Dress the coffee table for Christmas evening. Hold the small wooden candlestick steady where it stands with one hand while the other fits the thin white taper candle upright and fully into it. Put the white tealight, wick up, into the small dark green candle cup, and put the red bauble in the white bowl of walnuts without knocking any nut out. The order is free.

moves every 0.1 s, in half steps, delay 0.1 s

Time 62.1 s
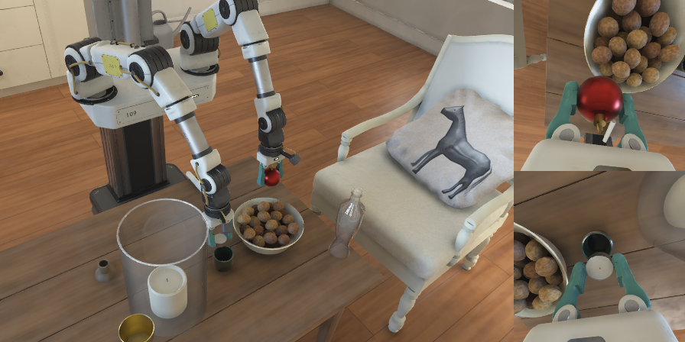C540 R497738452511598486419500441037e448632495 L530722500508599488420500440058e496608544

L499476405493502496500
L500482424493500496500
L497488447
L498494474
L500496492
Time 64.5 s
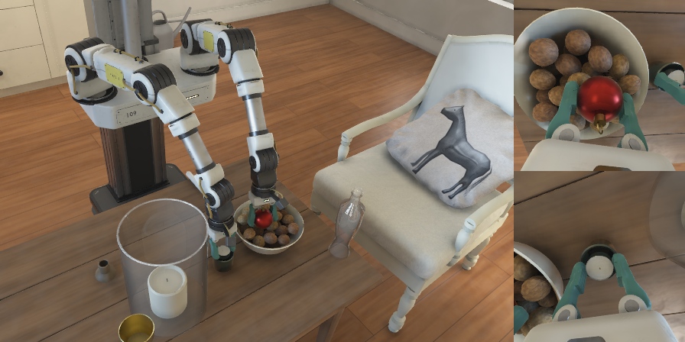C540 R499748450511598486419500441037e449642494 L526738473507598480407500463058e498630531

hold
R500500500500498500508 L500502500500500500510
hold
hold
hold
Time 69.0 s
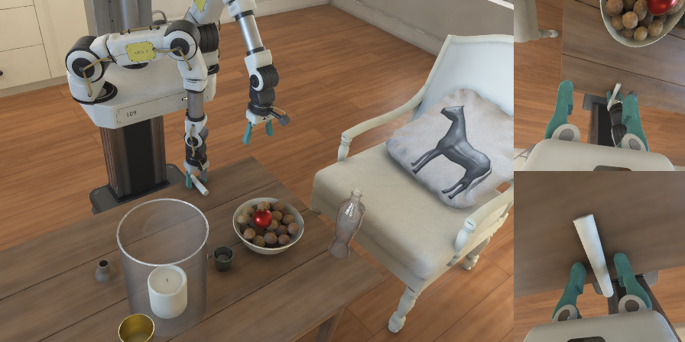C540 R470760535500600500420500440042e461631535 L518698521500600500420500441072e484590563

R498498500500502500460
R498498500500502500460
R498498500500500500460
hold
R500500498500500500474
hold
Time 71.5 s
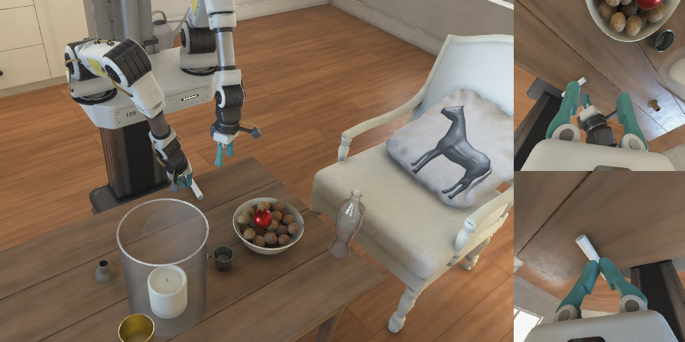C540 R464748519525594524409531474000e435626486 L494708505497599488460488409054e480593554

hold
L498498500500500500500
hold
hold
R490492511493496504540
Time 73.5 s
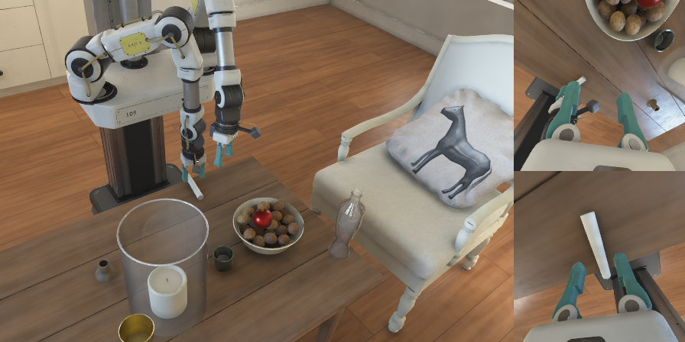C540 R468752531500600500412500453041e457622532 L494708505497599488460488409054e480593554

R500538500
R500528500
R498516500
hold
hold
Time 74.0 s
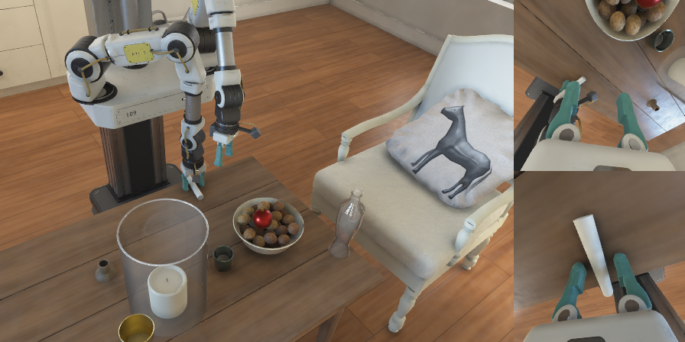C540 R468760530500600500412500452041e461631531 L494708505497599488460488409054e480593554

R498498500500500500460
hold
hold
hold
hold
hold
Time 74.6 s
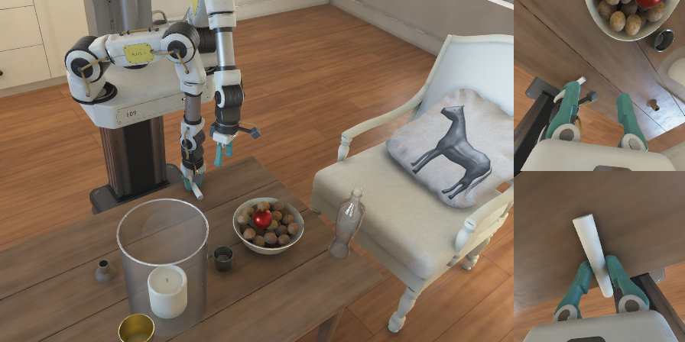C540 R468761530500600500412500452017e461631531 L494708505497599488460488409054e480593554

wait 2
R500480500503502497500 L497500497498494500500
R499464496507504494500 L494504493498486500500
R495462489514510490500 L491508488496476501500
R490470478521516485500 L490510484492468500500
R487474464524522482500 L489512480490464502500
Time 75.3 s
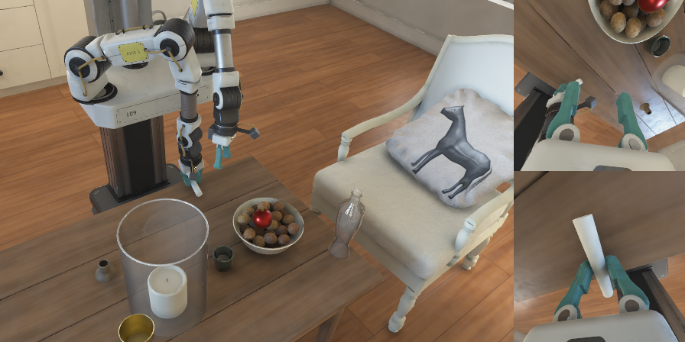C540 R468755529505600506410507457017e458626523 L493710503497599485471485405054e479594553

R482472451524526480500 L487514481488464503500
R477470440521530478500 L483516481487464505500
R473472432520530479500 L481518482485464506500
R470474429518532481500 L477520481483466508500
R470476429518532481500 L477520481482466511500
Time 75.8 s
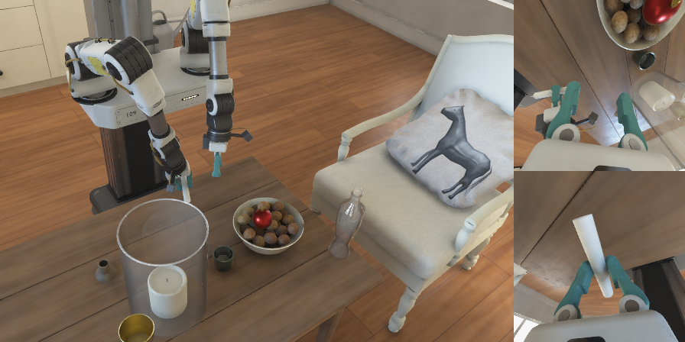C540 R463748515525595521406529482017e437624488 L489714498500597474503474403054e479596550

R470476429516534482500 L473522482481468513500
R469478431515534484500 L471524482479470513500
R469480433515534484500 L467526481479470513500
R470482437517534484500 L463526482479472515500
R471484439517534484500 L458526481478472518500
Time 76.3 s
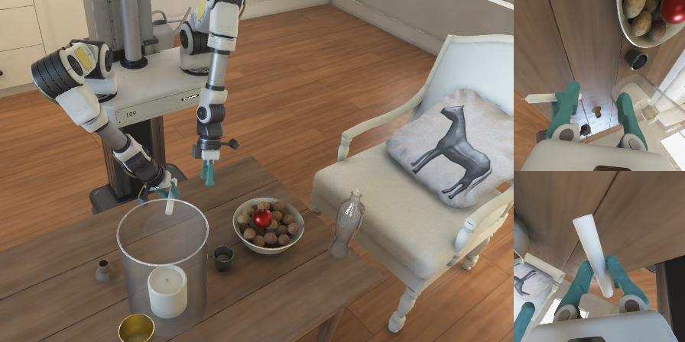C540 R455742498544587523410542514017e401628471 L482721493499591459532461414054e489601547

R471484441517532484500 L455526478476474520500
R472484443517532484500 L453528476475476523500
R473484447516532482500 L449528476475476525500
R474484451516532482500 L446528474475478525500
R474484451517532484500 L444528473478480526500
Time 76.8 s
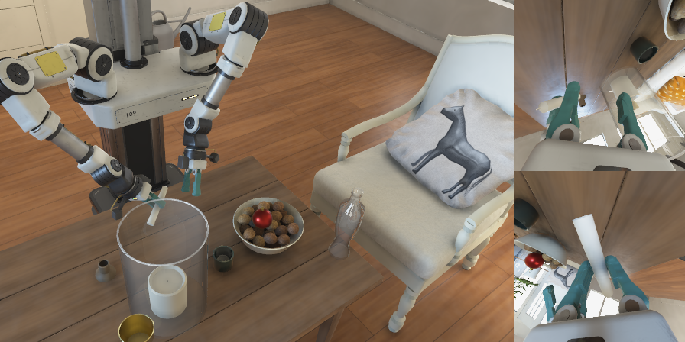C540 R448738483563576520426550545017e370636474 L470728487495581441558454433054e505618542

R472486453519532483500 L441528469478480526500
R473486457520530483500 L439528468478482528500
R475486459520528481500 L436528464478484528500
R475484459520528481500 L433526461477484530500
R476484461520528481500 L430526457479486532500
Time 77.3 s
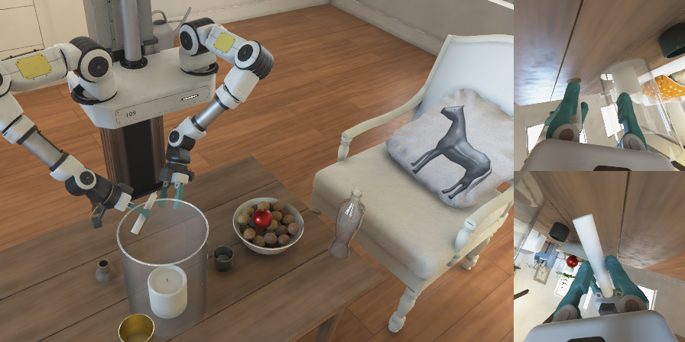C540 R442735471577562513449549570017e352646484 L455736478489567426578460452054e511642537

R474484461520528481500 L426524452479488534500e474600486
R474486463522528480500 L426522448479490534500e466590488
R476484463522526480500 L424520442481490533500
R476484463522526480500 L422518435484490535500
R474484463522524480500 L421518429484490535500
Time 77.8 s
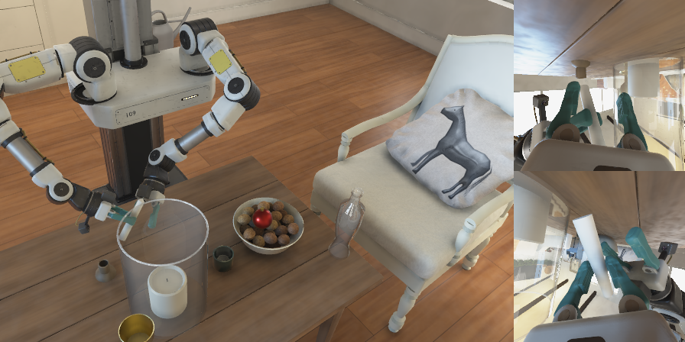C540 R435731460588547503475540588017e343654492 L437742463482549415592478467054e504666533

R474484463523524478500 L426518425488492534500
R476484463523524478500 L435518427491494529500
R476484463523526478500 L453518444495494520500e425530488
R475484465521524478500 L470516462499494513500e438506484
R475484465521524476500 L485506481
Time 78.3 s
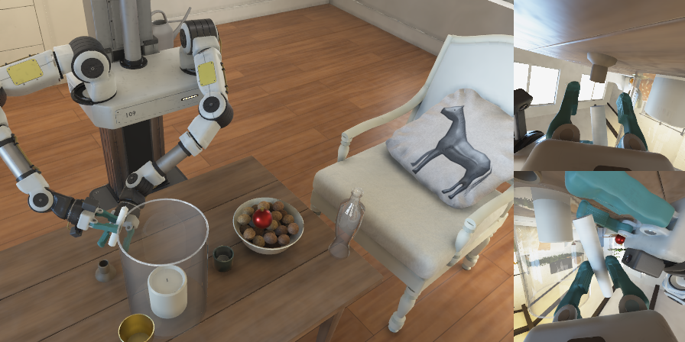C540 R429728450595530491502522597017e339660498 L422747446479538410597498476054e486682531

R477484464521524476500 L494500493
R477484464521526476500e496536524
R479486466519526477500
R477488466520526479500
R480490470518528479500
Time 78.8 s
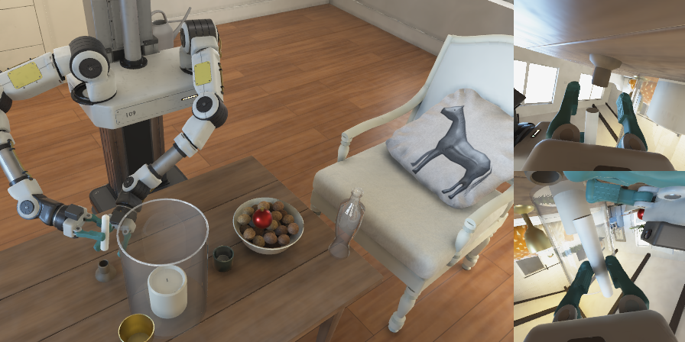C540 R423724441596513475525501597017e338668504 L420748444479538410597500477054e482682530

R483492471515530478500
R486496475513530478500
R487500481514530480500
R491504488513530485500
R494514493507522488500
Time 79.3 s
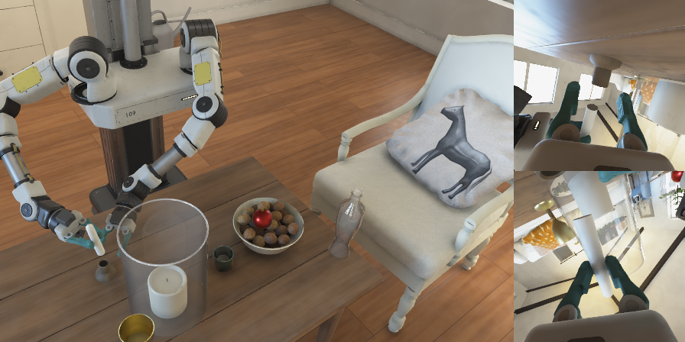C540 R419724434588502452547482586017e338677511 L420748444479538410597500477054e482682530

R498522499502514493500
R500518500
hold
hold
hold
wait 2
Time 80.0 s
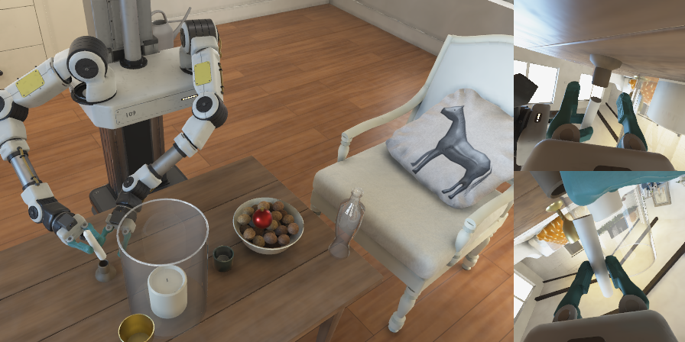C540 R418727433583499445554477581017e339683516 L420748444479538410597500477054e482682530

R501496504 L503498503
hold
hold
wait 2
Le486478485
Le473456474
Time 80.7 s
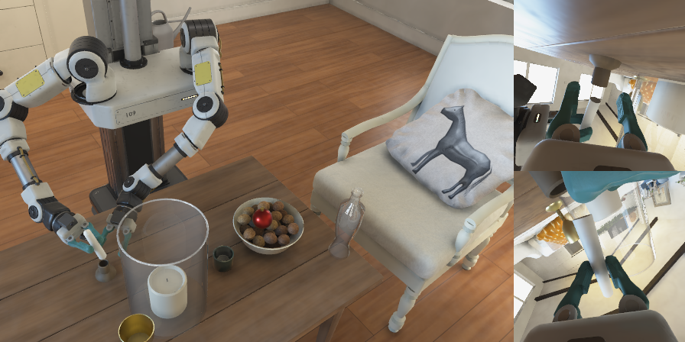C540 R418727433583499445554478581017e339683516 L421748444479538410597500477054e482682530

Le462446470
Le456448474
L500498502e452452479
R500500502 L499502494e452470487
R500504502 L495508481e458500498
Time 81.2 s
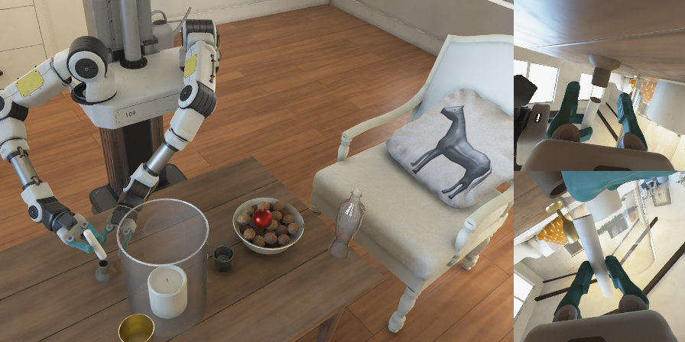C540 R418727433583499445554477581017e339683516 L421748444478538410597500476054e473670524

R500510502 L493516471
R500512502 L492520469
R500514502 L493518471e462534511
R500512502 L492516477e460528512
R500508502 L494510485e469522510
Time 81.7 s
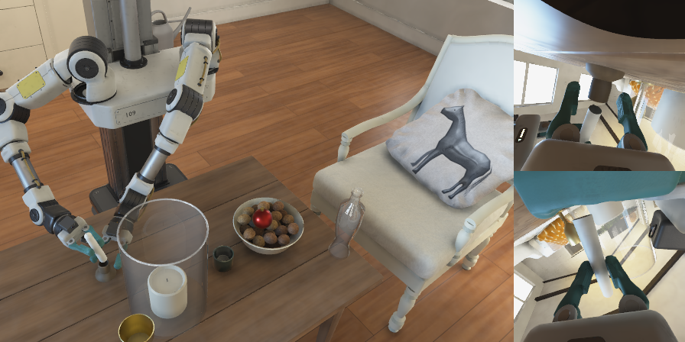C540 R419731433583499445554478581017e340685516 L419753437478538410597500477054e464674525

L499504494
hold
hold
L500498502498500500460
L500498502498500500460
L500498502500500500460
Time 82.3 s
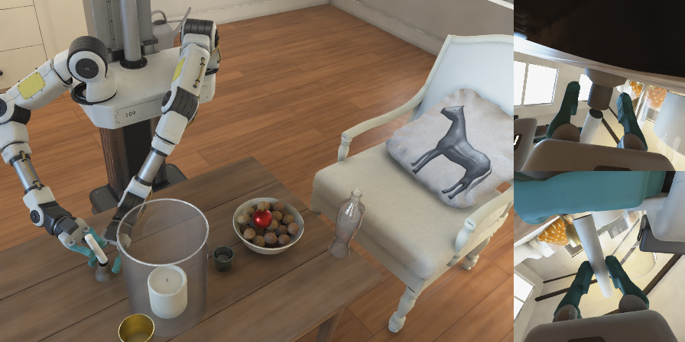C540 R419732433583499445554478581017e341685515 L418754435478537410597500477054e460677526

hold
L500498502500500500460
L500498502500500500490
L500498502500500500490
L500498502500500500490
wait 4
R500506500
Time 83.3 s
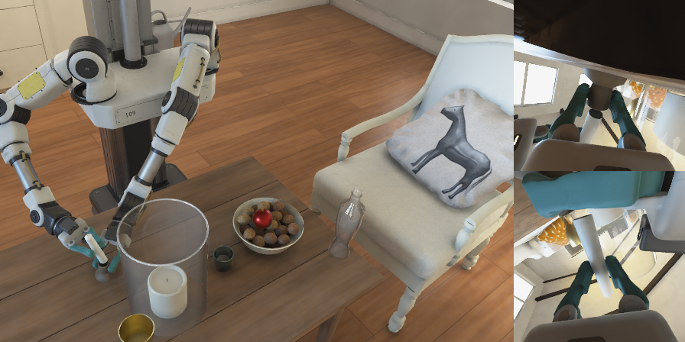C540 R419731433583499445554478581017e341685515 L418754435478538410597500477027e460677526

R500512500
R500514500
R498510500
R498504499
R498502499
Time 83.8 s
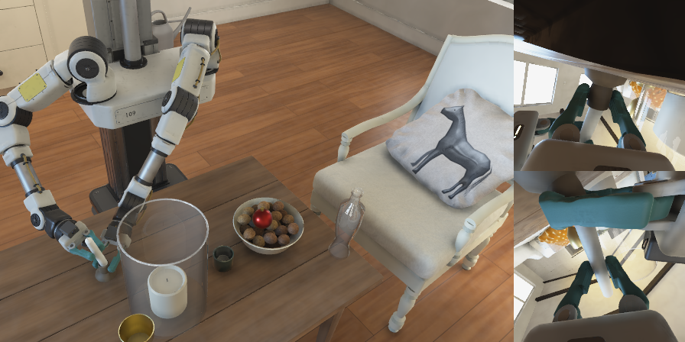C540 R418734433583499445554477581017e342687515 L418754435478538410597500477027e460677526

R498500499496500501500
R500500500493500504500
R503500503486502510500
R506502509479502515500
R508504515475500516500
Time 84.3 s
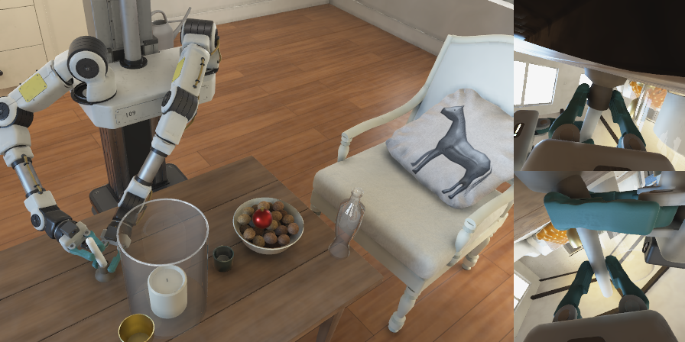C540 R419735433583499444555484582017e342687515 L418754435478538410597500477027e460677526

R508506515477500516500
R505504511486500510500
hold
R500500502
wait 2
R500508502499500502500
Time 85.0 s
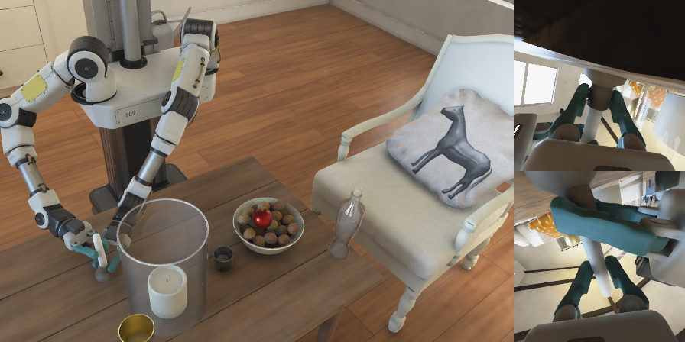C540 R420736435583499445555499583017e343690518 L418754435478537410597500477027e460677526

R500516502
R500520502
R500520502
R500518502
R500516502
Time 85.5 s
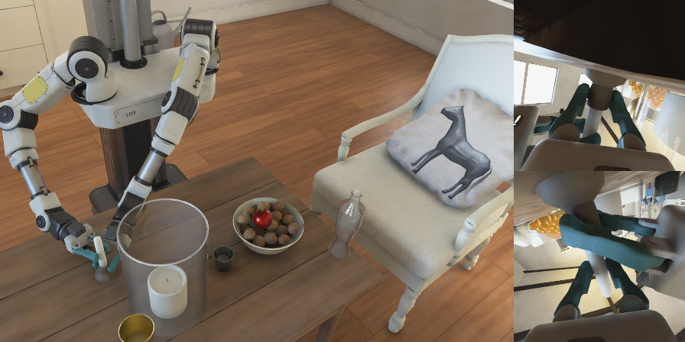C540 R420739436583499445555500583017e344691517 L418754435478538410597500477027e460677526

hold
hold
hold
R500504502
R500500502500500502525e499502506 L500498502500500500522
hold
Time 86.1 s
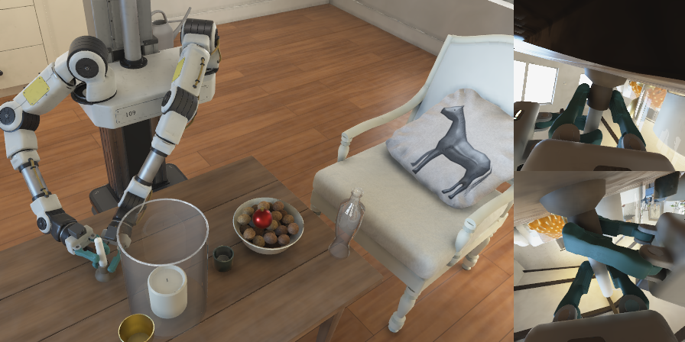C540 R420740436583498445555500583017e345692517 L418754435478538410597500477027e460677526

hold
hold
hold
hold
hold
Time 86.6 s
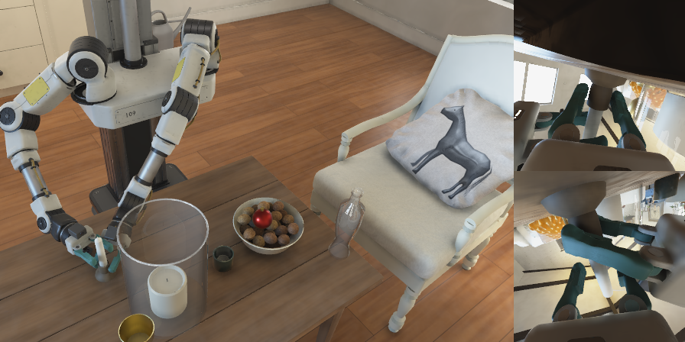C540 R420740436583499445555500583042e345692517 L418754435478538410597500477041e460677526

hold
R497496503 L501496504
R482496513 L505490519
R465498525500500502500 L509482537
R445500534506498509500 L516470556
R433498537513496518500 L521462567
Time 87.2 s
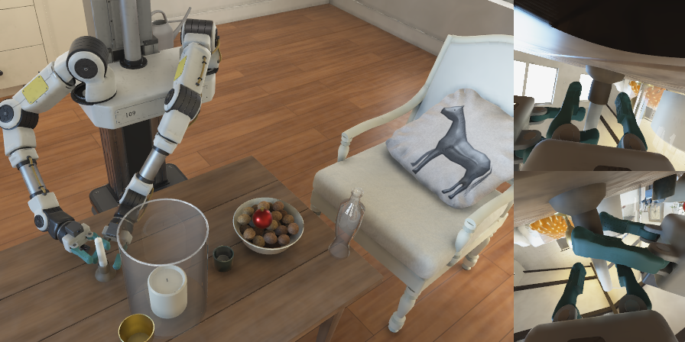C540 R417740438583499445555500583042e343691520 L419752439478538410597500477049e463673524

R432490541516498523500 L521452571
R439480546516500525500 L519448569
R452478541513502521500 L514454556e525448494
R468482530510502516500 L508466541
R485490516 L503482522
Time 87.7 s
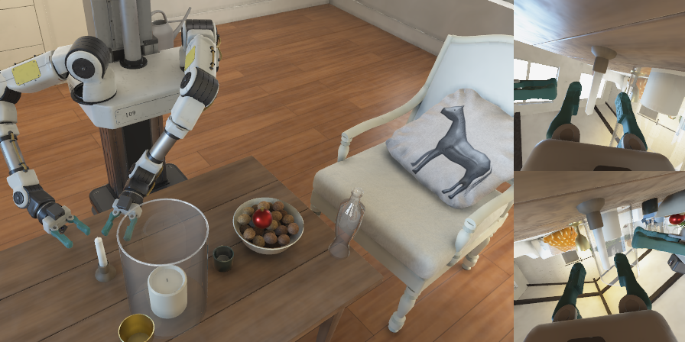C540 R401738448582521446555500583042e332673526 L423741455478538410597500477049e475657521

hold
R500498502
hold
hold
hold
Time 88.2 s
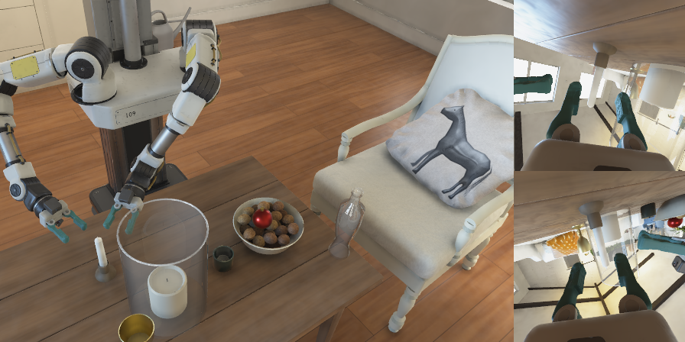C540 R399736450581525446556500583042e331669528 L424739458478538410597500477049e476655521

L500498502
hold
hold
hold
hold
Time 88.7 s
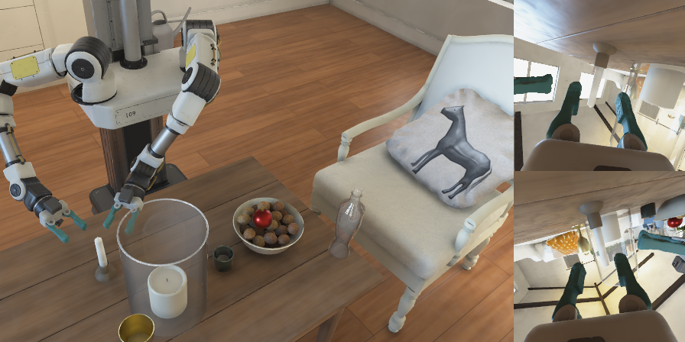C540 R399736450581525446556500583042e331669528 L424739458478538410597500477049e476655521

done
